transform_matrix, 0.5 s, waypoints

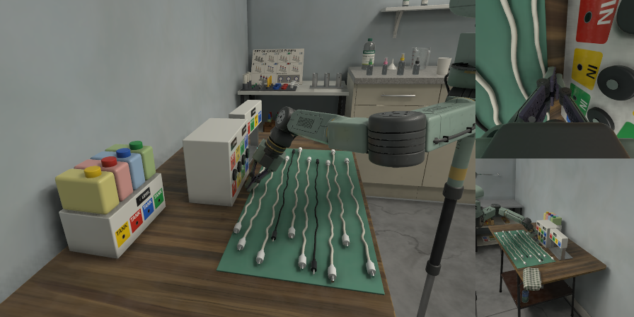R 761 -197 768, 48 -17 -86, 81 -29 51, 0. Base. Camera 873 718 1229, -8 -92 -37, -99 10 -4
matrix: 0.335 0.812 0.479 0.761 0.942 -0.286 -0.173 -0.197 -0.004 0.509 -0.861 0.768; gripper: 0.000
base: 0.000 0.000 0.000

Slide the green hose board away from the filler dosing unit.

matrix: 0.338 0.817 0.468 0.723 0.941 -0.295 -0.165 -0.184 0.003 0.496 -0.868 0.766; gripper: 0.005
